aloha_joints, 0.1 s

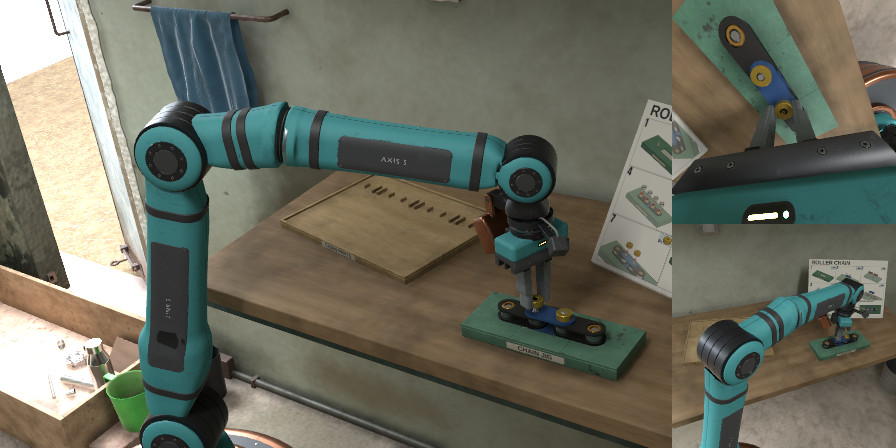R joints 51 8 93 0 79 -135, 480 -526 937, 0 0 -100, -99 12 0, 24. Camera -496 -1451 1809, 49 74 -46, 78 -61 -14
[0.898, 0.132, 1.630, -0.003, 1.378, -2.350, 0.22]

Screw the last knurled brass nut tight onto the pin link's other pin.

[0.898, 0.135, 1.641, -0.003, 1.366, -2.241, 0.00]
